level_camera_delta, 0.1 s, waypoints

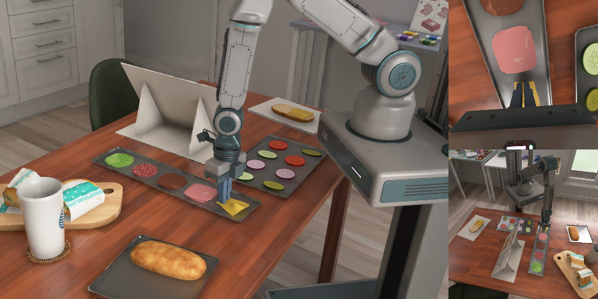R 36 699 1108, 0 100 -1, 64 0 77, 4. Base. Camera 717, 2 45 89, 100 -5 0

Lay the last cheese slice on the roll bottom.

R503475506500500500501 B500500500
